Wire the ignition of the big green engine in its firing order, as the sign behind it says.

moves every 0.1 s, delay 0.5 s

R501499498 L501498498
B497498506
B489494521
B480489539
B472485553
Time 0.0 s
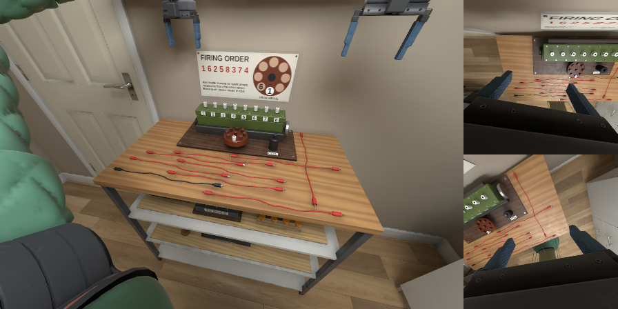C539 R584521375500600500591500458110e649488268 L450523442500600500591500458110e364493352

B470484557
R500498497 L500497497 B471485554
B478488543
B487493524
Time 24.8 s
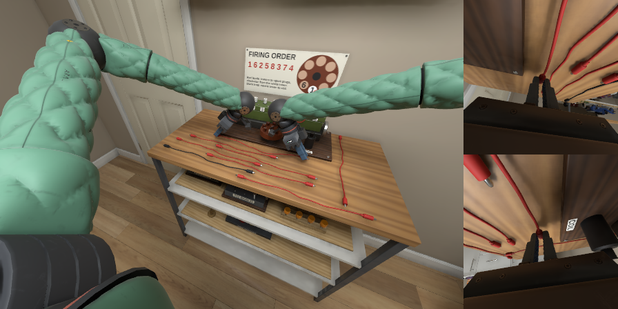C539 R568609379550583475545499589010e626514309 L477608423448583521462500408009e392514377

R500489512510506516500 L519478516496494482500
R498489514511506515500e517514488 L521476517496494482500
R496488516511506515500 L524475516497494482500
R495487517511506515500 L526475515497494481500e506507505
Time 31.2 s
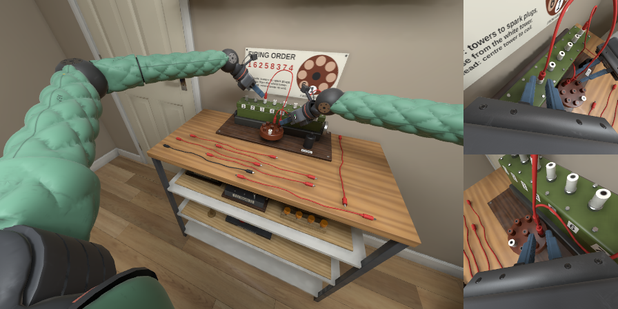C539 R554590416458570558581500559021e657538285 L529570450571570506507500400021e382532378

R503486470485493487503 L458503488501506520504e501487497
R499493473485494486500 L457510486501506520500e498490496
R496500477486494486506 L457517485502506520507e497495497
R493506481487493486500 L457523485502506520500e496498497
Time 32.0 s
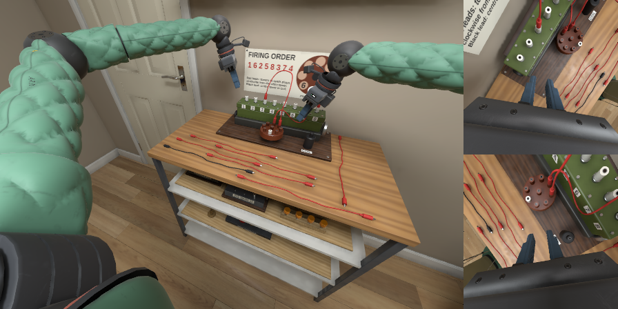C539 R559575393481596520570500571027e651516286 L498563445528596497489500401028e378518373

R486519493490493485500 L463528486504506519500e497503499
R486520495490493484500 L465528486504506519500
R486522496490494484500 L466527486505506519500
R485522497490494484500e454503534 L468525487505506518500
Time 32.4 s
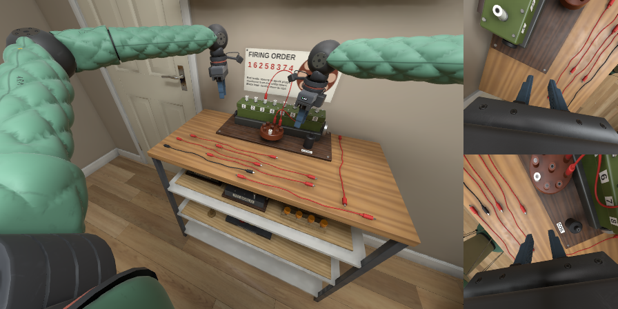C539 R555580387499600500563500578034e640511296 L481574440501600500480500402034e373518369

R486521498491494484500 L470524488506506518500
R486519498492493484500 L471522489506506517500
R488518498492494485500 L474521490506505516500e503502503
R490515499493495487500 L479517492505504514500
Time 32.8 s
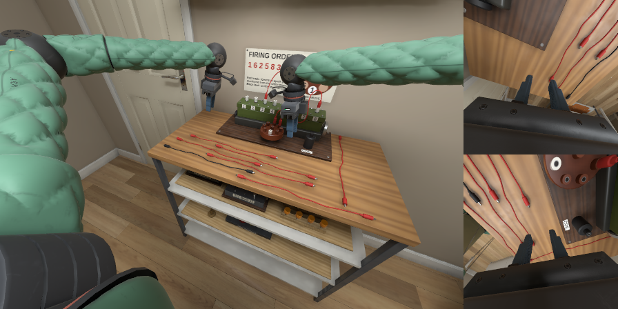C539 R550589385521597486555500583034e626509308 L465586435476597507472500404034e369519367

R491513500495496489500e458500519 L485515493504504512500
R493513500496496491500e457493515 L489514493504504510500
R493510500497497493500e463497513 L492513494503503508500
R496507499498498495500 L495508496502501505500
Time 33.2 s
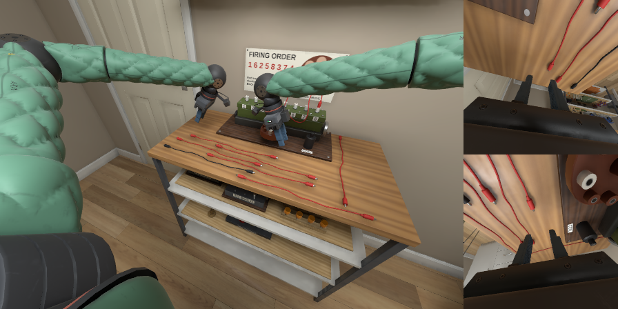C539 R544598384544587477547500588034e609510319 L453597431454587518464500407034e367521366

R499504499 L499504498
R501501499
hold
hold
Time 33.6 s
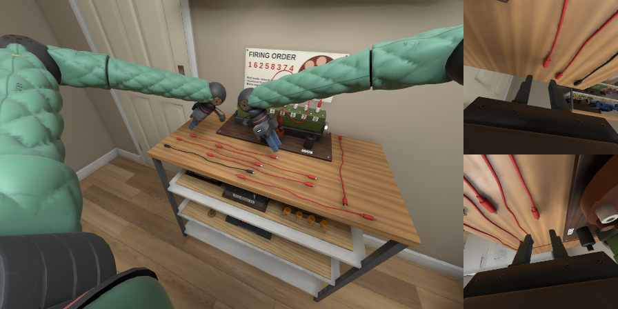C539 R540604385558577473542500591034e594507324 L447604428442577526459500409034e368521367

hold
R500506499500500500490 L500506499500500500490
R500514499 L500514499
R500519499 L500518499
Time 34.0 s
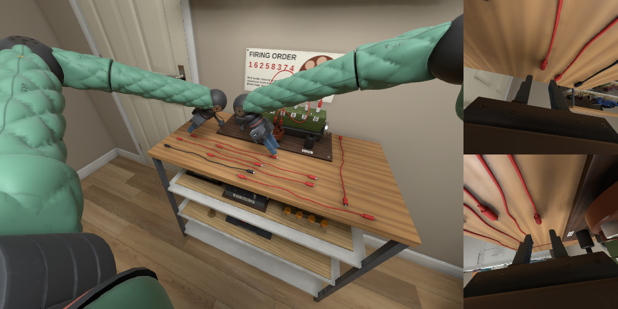C539 R540606385560575473541500591034e593507325 L446606428440575527458499409034e368522367

R500517499501500501500 L500517499
R500512499 L501511499501500499500
R501505499 L501505498e505502504
R500501498500500500500
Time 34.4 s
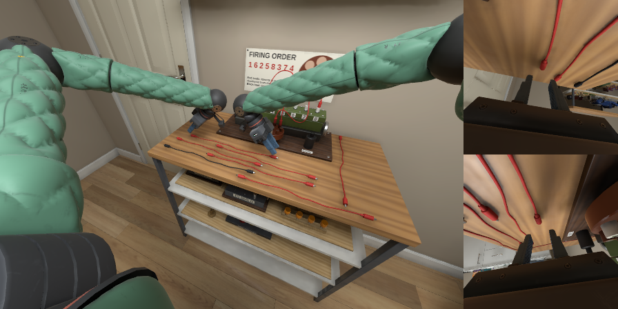C539 R540607385560575473541500591025e593509326 L446608428440575527458499409024e369523368

hold
hold
R501499499500500500476 L500498499500500500476
hold
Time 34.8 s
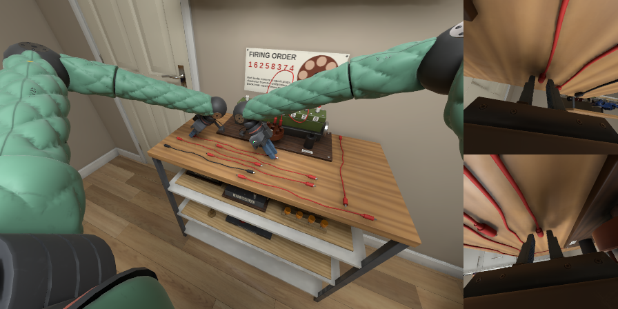C539 R539614385560576473541500591024e593513327 L446614428440576527458500409024e369525369

hold
R500498499
R500496499 L501497499
R503488499502501503500e503498498 L504491499499499498500
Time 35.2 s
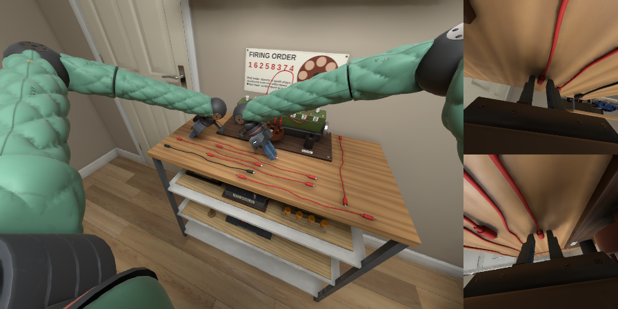C539 R539614385560576473541500591024e593513327 L446614428441576527458500409024e370525369

R506479499503503507500e513493493 L508483500497498494500
R510470501505505511500 L515480501496497489500
R513468503507506515500 L520481502495495486500
R516468504508506516500 L524486502494494484500
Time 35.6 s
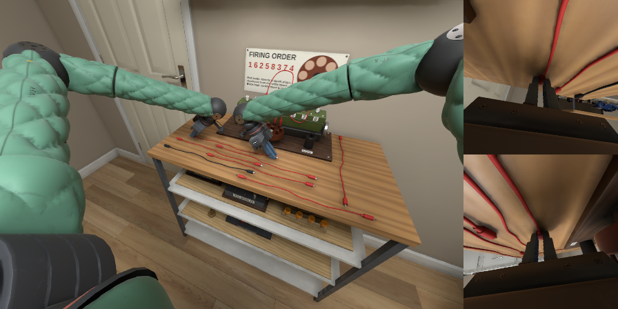C539 R539614385560576473541500591010e593513327 L446614428441576527458500409011e369525369

R516467506509506516500e539496478 L526487502494494483500
R515465507509506516500e536496478 L527488501494495483500
R515461508510507516500e536498477 L528488500495494483500
R515461507510507516500e534500477 L531488499495494483500
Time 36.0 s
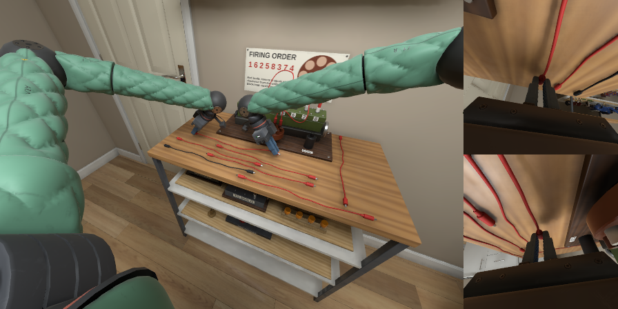C539 R542606386550583475545500589010e604508320 L450609428448583522461501408011e368524368

R516457508510507516500 L534487498495494482500
R515456508510506515500 L537485497496494482500e508504506
R513456508511506514500 L538485496496494482500e508503506
R511457508511507514500 L540484495497494482500e509504507
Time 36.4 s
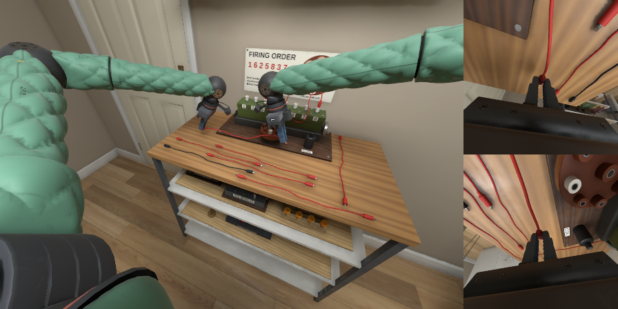C539 R548593389528595483553500585010e620504309 L460604429467594511469500405011e367525368

R509460509511507514500 L540484494497494482500e508506507
R507466511512507514500 L542484494497494481500e508508507
R506471514513507514500 L544484494497494481500e510508508
R505479517512506513500 L544486495498494482500e510508508
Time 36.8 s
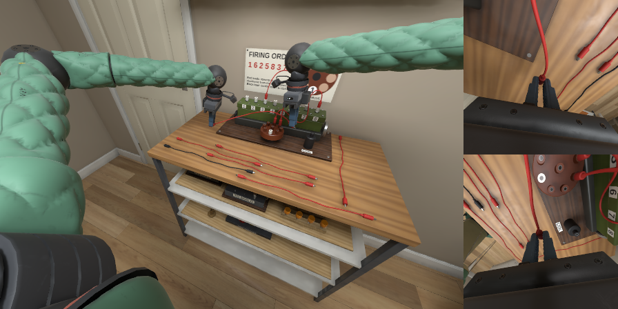C539 R554576392506600496561500580010e634502297 L474599429491600502478500402011e368526369

R504484521513506513500 L544485496499494481500e510509508
R503493525513506513500 L542487497499494481500e510509508
R502498528514506513500 L542488498499494481500
R502504533514506512500 L543489499500494482500
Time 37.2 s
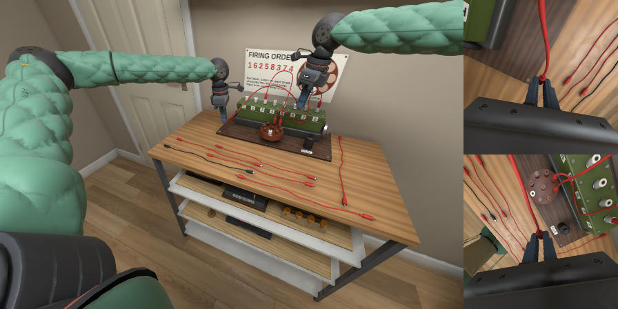C539 R557561397487598512568500573010e643503289 L491594427516599498486500401011e370528370

R502509537514506512500e503529511 L542492500501494482500
R502514543514505511500e499532516 L542493502501494481500
R502517545514504510500e496535520 L539496503501494482500
R500519543512504509500e493535522 L535499503501495484500
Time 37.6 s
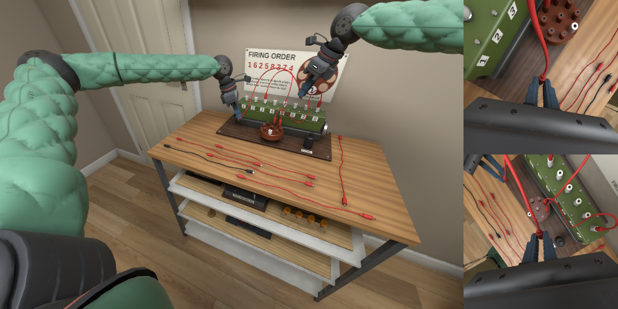C539 R558556407472591531574500567010e648510286 L508588426541591498495500400011e372530372

R499518538510503508500e491531521 L529503503501496487500
R497515530507502505500e489526520 L521506502501497491500
R496512522505501503500 L514506501501498495500
R496507511 L507505499501499498500
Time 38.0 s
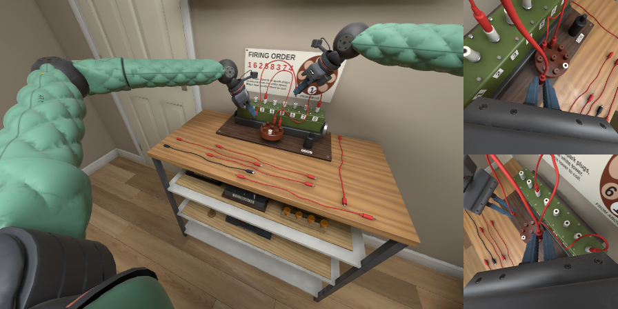C539 R559560423461577550579500561010e649520290 L525585427563578502503500400011e375535375

R499503504 L503502498
hold
hold
hold
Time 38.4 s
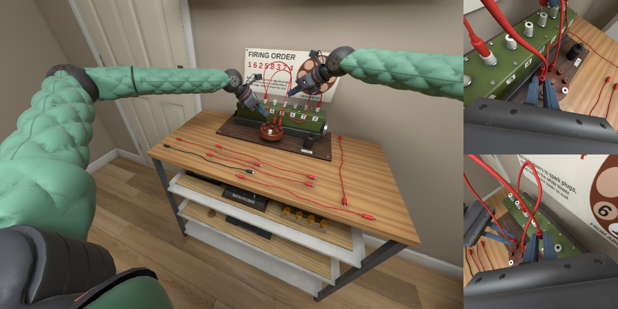C539 R559568438456567560581501558010e646529296 L536588428574567506509500400011e378539377

hold
hold
R500499498 L500500499
R500501498 L500501498500500499500
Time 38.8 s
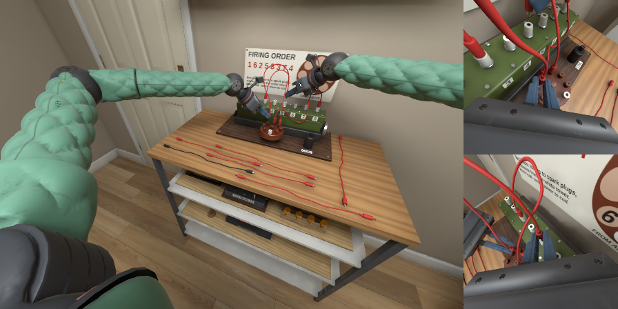C539 R558570441456566561581500558010e646530297 L537589428575566507509500400011e379539377

R500504498 L500504498
R500506498 L500506498
R500507498 L501508499
R501509498 L501509499
R501511499 L501511498e507504504
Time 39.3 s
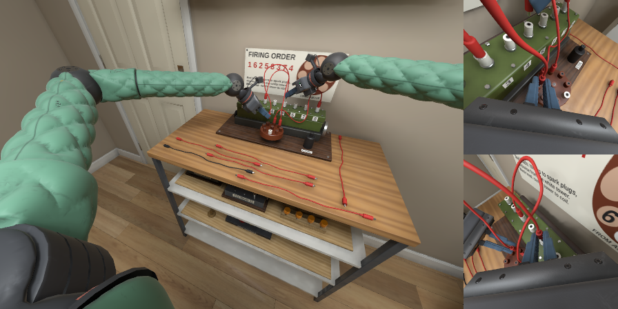C539 R558570441456566561581500558010e646530297 L537589428575566507509500400011e378540377

R500514498500500500500 L500513499e507505504
R500518498 L500517499e508509505
R500523499 L500522499
R500525499 L500521499
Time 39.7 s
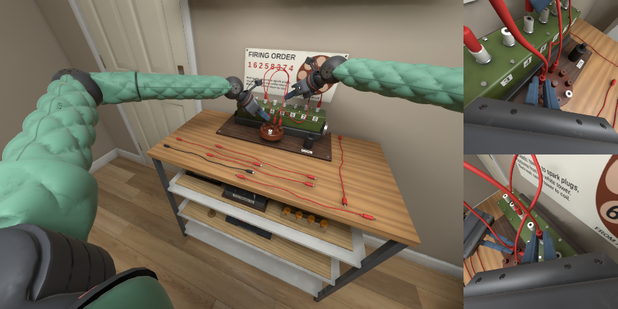C539 R558573441456566561581500558010e646532297 L537593428576565507509500400011e378542378

R500523499 L500523499
hold
L501522499
R500518499 L501517499
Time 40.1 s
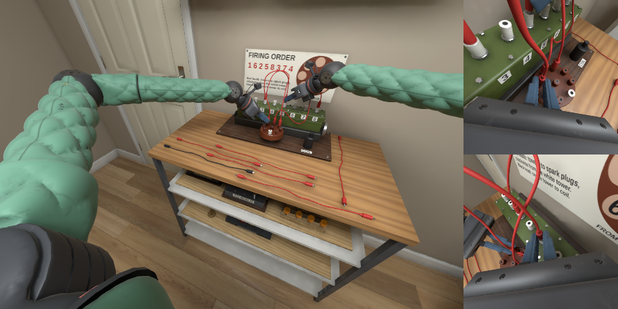C539 R558575442456563564582499557010e647535298 L537596429577563508510501400011e379544379

R500511499 L501511499
R500504499e494497505 L501504499
R500498499e494495505 L500498499
R500497498e496496503 L500497499
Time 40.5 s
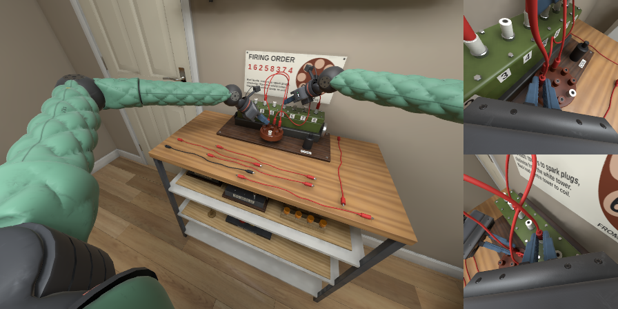C539 R559576443455562565582499557010e648536300 L538596431579561508510501400011e379546381

hold
hold
R500498498500500500511 L500498499501499500511
R500499499501500500500 L500500499501500500500
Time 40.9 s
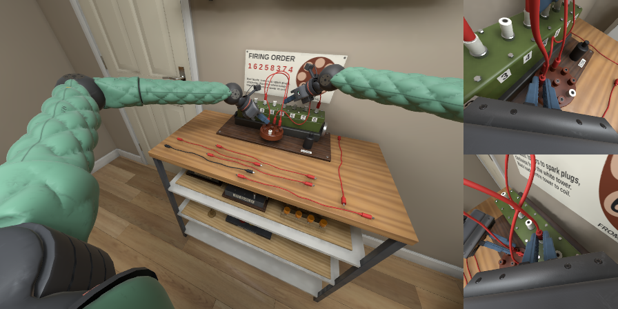C539 R558575442455564562581500558010e647534299 L538595430577564507509500400011e379544379

R500500499
R501500498
R503495493499499500500 L496494499
R507487485499498499500 L489487498500499501500
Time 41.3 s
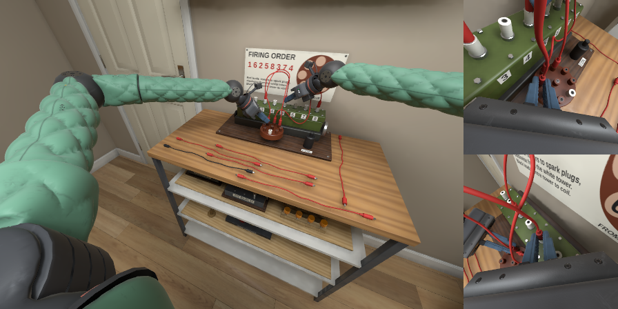C539 R558575441456565561581500558010e646533297 L537595428576565506509499400011e379543378

R510477474497494497500 L480480498500496504500e494486495
R513471465495490495500 L473476497499494508500e490480492
R513466462493486494500 L471474497499492511500e492477492
R513466467492484493500 L472478496498492512500e496480494
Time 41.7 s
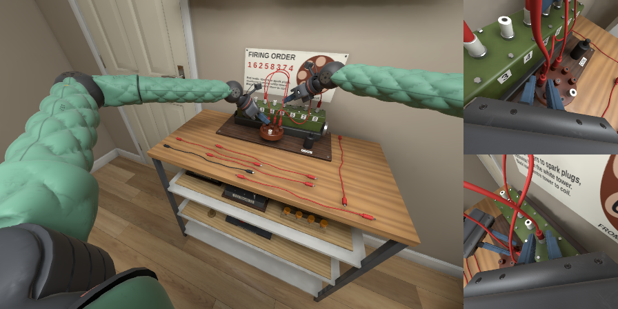C539 R558576441456565562581500558021e647533296 L537596428576565507509500400022e378543377

R512466474491483491500 L475480494497491512500
R512468480492483490500 L478483491497491512500
R513470485492483490500e485486513 L483485486497491512500
R515471489493484490503e482484515 L488486481496492512503
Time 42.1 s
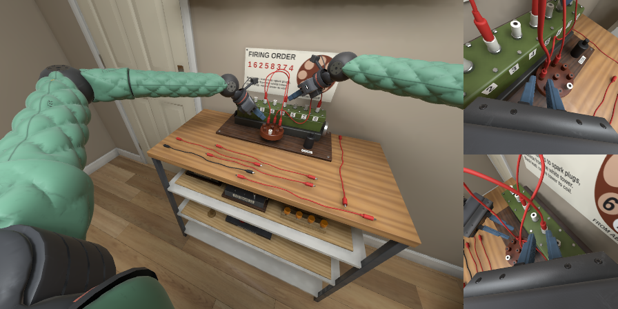C539 R562567430454570554575499566021e652529289 L528588428571570511515500401022e372535373

R517475493494484489500e479485518 L493489476496492513500
R519479496494484488506 L498493473496492513506
R521486498495484488500 L505496470495492512500
R522491498496484488503 L510501467494491512503e529480510
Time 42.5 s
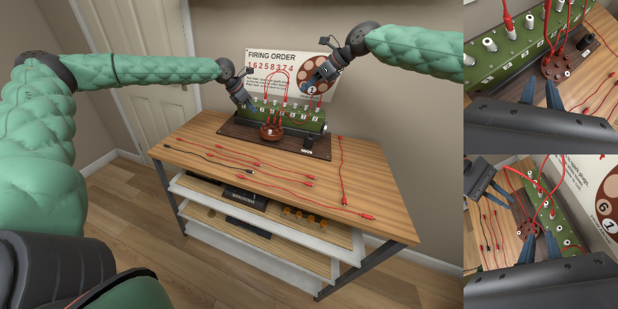C539 R567554420453581534558499582021e650523290 L518580426556581516527500404022e369526370

R524498498497484488500 L515502465494492512500e535479512
R526502497497484487504 L519504463494492512504e540479513
R527506496498485487500 L521506463494492511500e543483514
R527510496499484487500 L524509462493492511500e548483514
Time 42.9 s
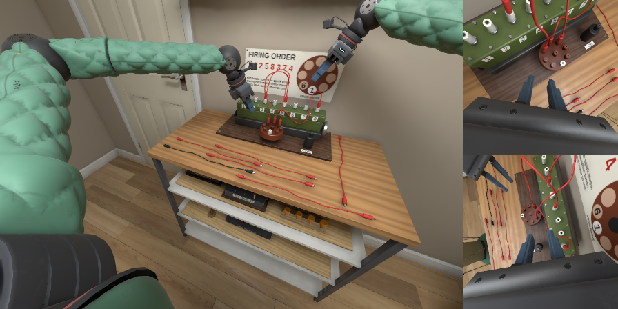C539 R574544418460590516538500593027e644516295 L515577417540590517538501408028e374518370

R527514496500484488500 L525509463493493510500e550486514
R527518495500484487500 L528510463493492510500e554488514
R528521495501484487500 L529511464493492510500e556492514
R527523495502484487500 L529512464492492511500e557495513
